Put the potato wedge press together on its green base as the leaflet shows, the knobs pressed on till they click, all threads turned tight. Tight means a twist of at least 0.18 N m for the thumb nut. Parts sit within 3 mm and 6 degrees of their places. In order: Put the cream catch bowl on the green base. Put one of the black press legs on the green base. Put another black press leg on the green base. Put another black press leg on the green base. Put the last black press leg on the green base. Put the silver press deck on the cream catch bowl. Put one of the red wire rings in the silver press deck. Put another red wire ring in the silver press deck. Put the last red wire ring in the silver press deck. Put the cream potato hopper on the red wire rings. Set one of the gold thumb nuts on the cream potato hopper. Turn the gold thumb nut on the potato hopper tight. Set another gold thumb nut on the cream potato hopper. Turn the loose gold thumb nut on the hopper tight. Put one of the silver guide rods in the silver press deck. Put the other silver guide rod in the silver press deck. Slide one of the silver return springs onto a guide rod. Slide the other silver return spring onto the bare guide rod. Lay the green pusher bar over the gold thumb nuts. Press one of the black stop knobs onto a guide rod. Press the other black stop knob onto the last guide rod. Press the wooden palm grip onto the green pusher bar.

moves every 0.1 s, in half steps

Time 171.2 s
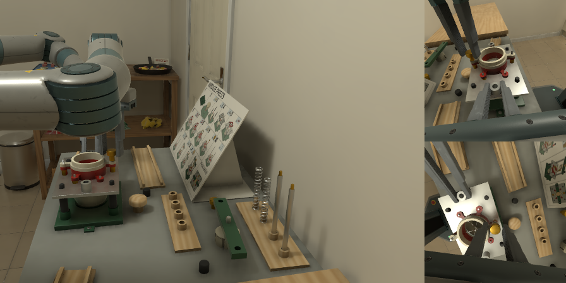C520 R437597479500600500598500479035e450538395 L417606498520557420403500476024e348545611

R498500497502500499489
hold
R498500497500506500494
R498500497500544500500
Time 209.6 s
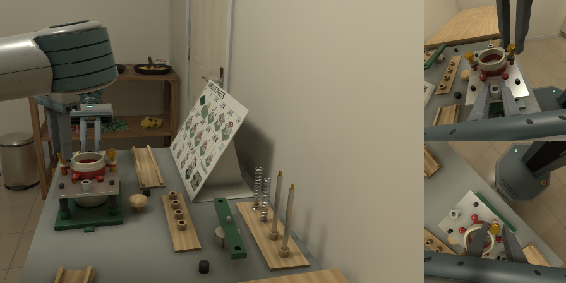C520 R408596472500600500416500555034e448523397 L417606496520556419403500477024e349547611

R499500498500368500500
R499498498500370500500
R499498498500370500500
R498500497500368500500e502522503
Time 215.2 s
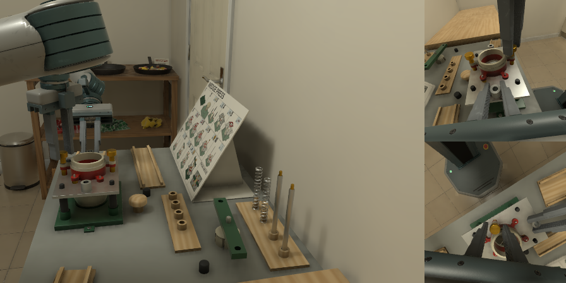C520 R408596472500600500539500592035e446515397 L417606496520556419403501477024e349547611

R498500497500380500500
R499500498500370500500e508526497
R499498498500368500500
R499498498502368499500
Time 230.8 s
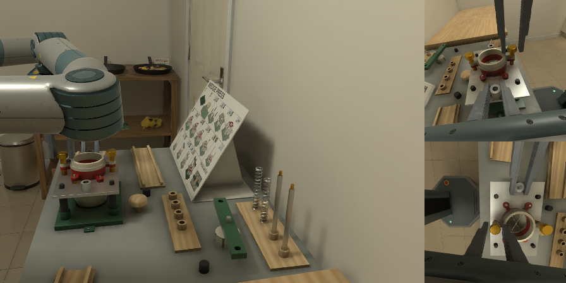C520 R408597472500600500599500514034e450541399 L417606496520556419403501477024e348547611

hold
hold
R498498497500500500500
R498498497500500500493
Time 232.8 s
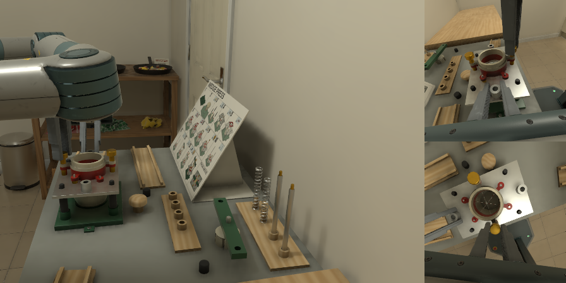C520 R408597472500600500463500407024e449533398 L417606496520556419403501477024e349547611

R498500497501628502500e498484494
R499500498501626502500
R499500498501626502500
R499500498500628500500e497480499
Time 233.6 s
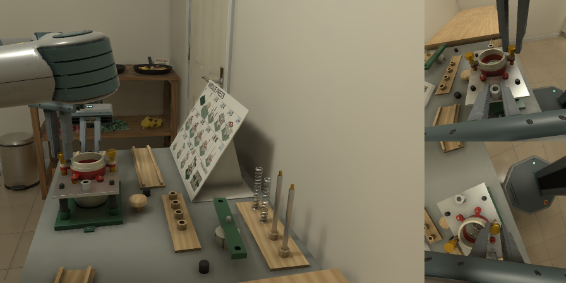C520 R408597472500600500408500538025e448526397 L417606496520556419403500477024e349547611

R499500498501586502500
R499500498500536500500
R498498497500470500500
R498498497500414500500
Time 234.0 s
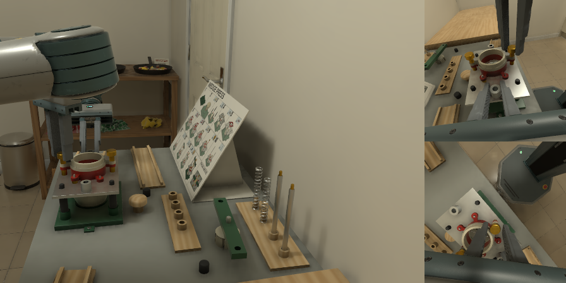C520 R408597472500600500414500550035e448524397 L417606496520556419403500477024e349547611

R499498498500382500500
R499498498500372500500
R499498498502370499500e501518502
R498500497502370499500
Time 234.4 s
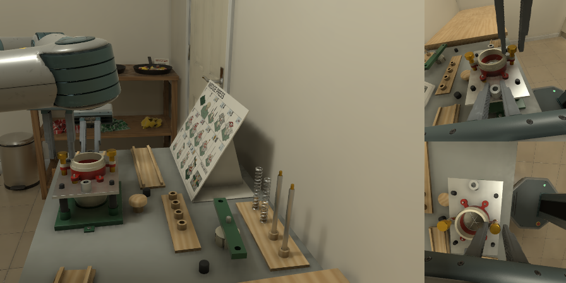C520 R408597472500600500403500474035e449528397 L417606496520556419403500477024e348547611

R498498497502370499500
R499498498500376500500
R499500498500414500500
R499500498
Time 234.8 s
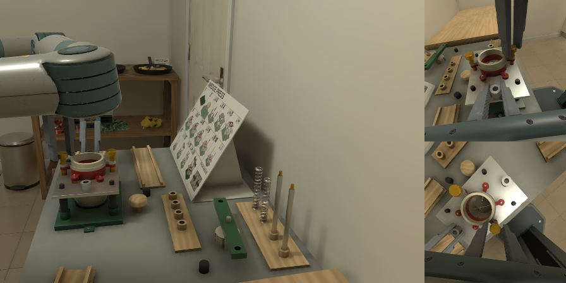C520 R408597472499600500440500420035e449532397 L417606496520556419403500477024e348547611

R499498498500488500500
hold
hold
R499500498501500497493
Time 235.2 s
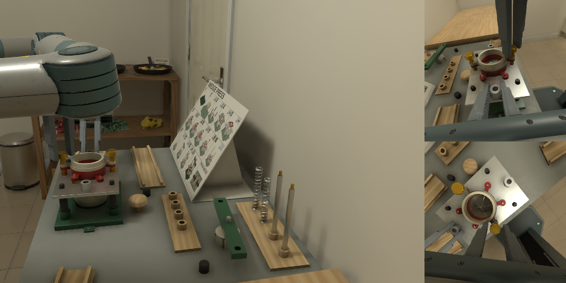C520 R408597472499600500442500419035e449532398 L417606496520556419403500477024e348547611

R499500498501500497489
hold
R499500498500500500490
R499500498500500500490
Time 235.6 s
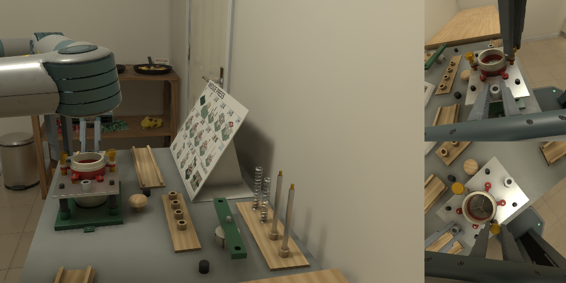C520 R408597472501600500442500418024e449532398 L417606496520556419403500477024e348547611

R499502498500506500490
R499502498500530500500
R499502498500556500500
R499502498500574500500
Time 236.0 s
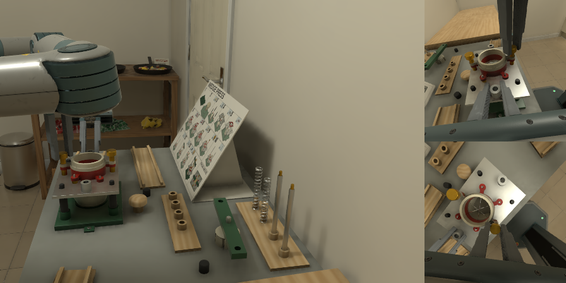C520 R408597472501600500427500432024e449531398 L417606496520556419403500477024e348547611

R499502498500580500500e499488498
R498502497501578502500
R498502497501574502500
R498502497500570500500
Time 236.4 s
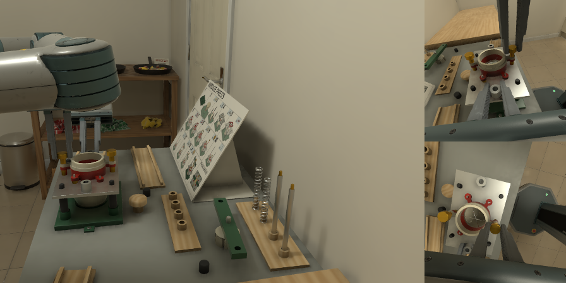C520 R408597472500600500404500472024e449529398 L417606496520556419403501477024e349547611

R499502496500568500500
R498502497500566500500
R498502497500562500500
R498502497500544500500
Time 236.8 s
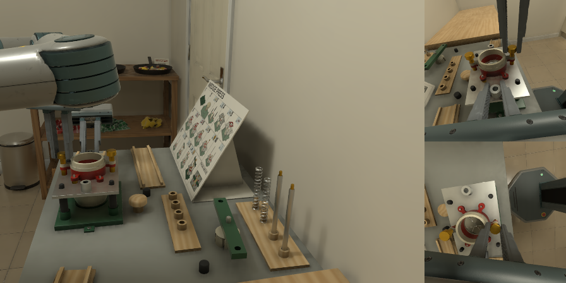C520 R408597472501600500400501509025e449528398 L417606496520556419403501477024e349547611

hold
R498502497500510500500
hold
hold
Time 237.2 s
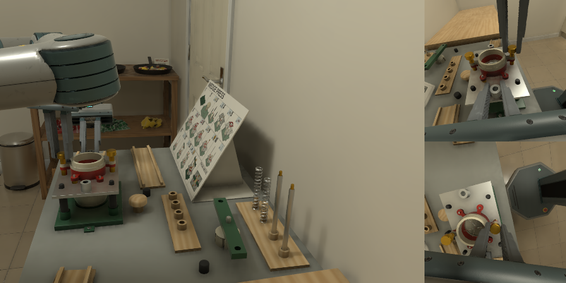C520 R408597472501600500401501515024e449527398 L417606496520556419403501477024e349547611

R498502497498516501500
R498502497498528501500e500496500
R498502497501536502500
R498502497501536502500
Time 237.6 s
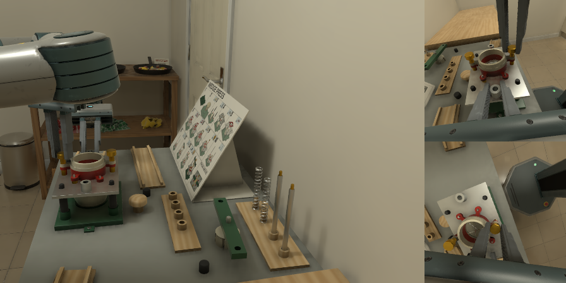C520 R408597472500600500404500529024e448526398 L417606496520556419403501477024e349547611

R498500497500526500500
R498500497500516500500
hold
hold
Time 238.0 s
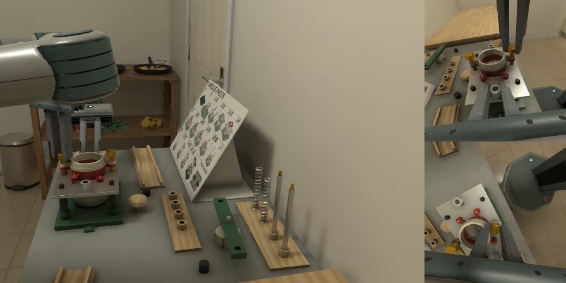C520 R408597472500600500407500537024e448526398 L417606496520556419403501477024e349547611

hold
R499500498500502500510
hold
R499500498500502500511
hold
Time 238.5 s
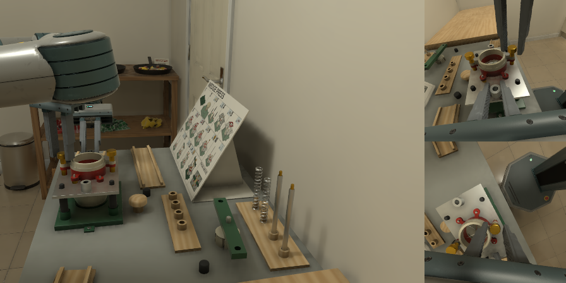C520 R408597472500600500407500537037e448526398 L417606496520556419403500477024e349547611

hold
R498500497
R498486497
R501464497
R523442494502504499500
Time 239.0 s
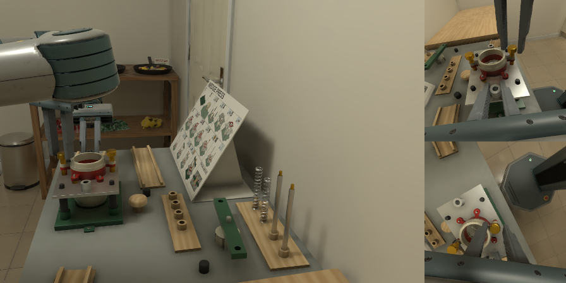C520 R408595471500600500407500538037e448525397 L417606496520556419403500477024e348547611

R560434485504506499500
R597440475508510497500
R624452468509512496500e494494407
R635466467509514496500e493502412
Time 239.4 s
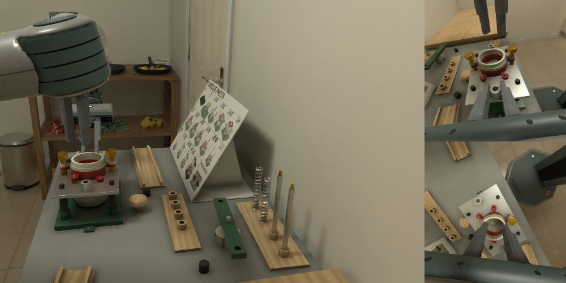C520 R422584468501600504410500543037e447521385 L417606496520556419403500477024e348547611

R640474467508516494500e493508422
R643480467510516493500e492514432
R644486466512516492500e492516440
R646488465512516492497
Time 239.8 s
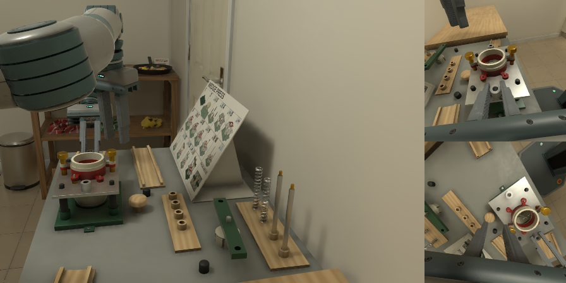C520 R448580463505599509414499551037e446522372 L417606496520556419403501477024e348547611

R646492465510518490500
R644494466510518490500
R644496466510518490500
R645496468510518490500
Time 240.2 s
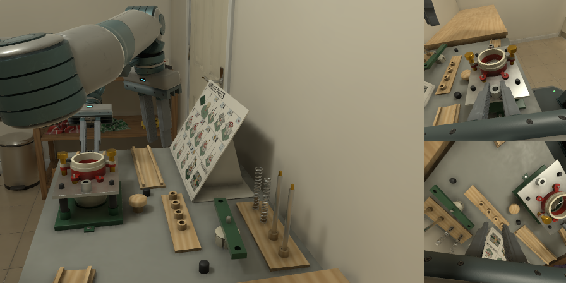C520 R475579457510598515420499560034e445526365 L417606496520556419403501477024e348547611

R647496467509516489500
R645498468509516489500
R645500468509516489500
R645504468509516489500
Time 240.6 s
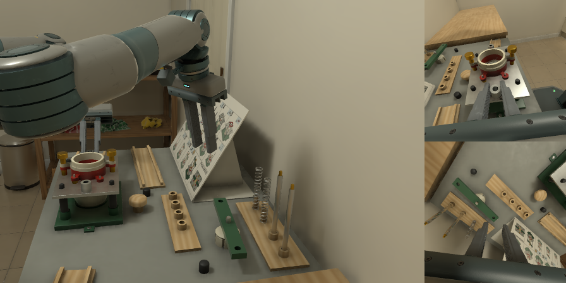C520 R501579451516597520426499568034e445529366 L417606496520556419403501477024e348547611

R645504468508516490500
R643506467508514490500
R639510470506512491500
R622514472504510492500
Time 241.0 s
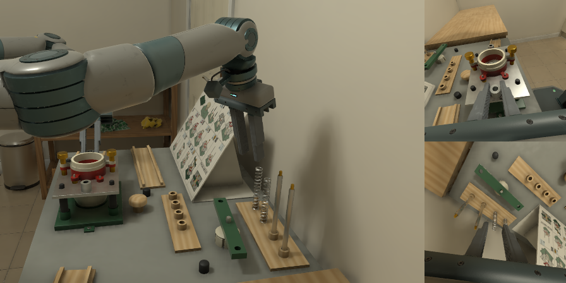C520 R527580445522595523433498574034e448531375 L417606496520556419403501477024e348547611

R593516480
R560512488
R528506495
hold
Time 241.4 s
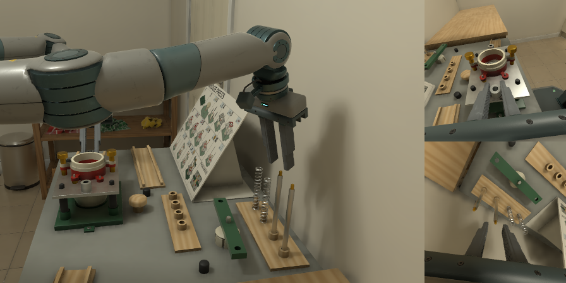C520 R541583442524594523434498575034e449532386 L417606496520556419403501477024e348547611

R500500500
hold
hold
R496512501499498498500
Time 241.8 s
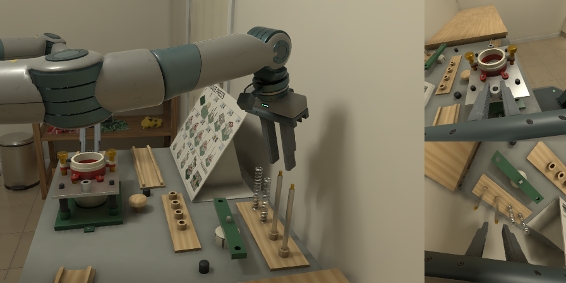C520 R541583442525594523435499576034e449532386 L417606496520556419403500477024e348547611

R496526501
R496542501
R497550499
R496554498
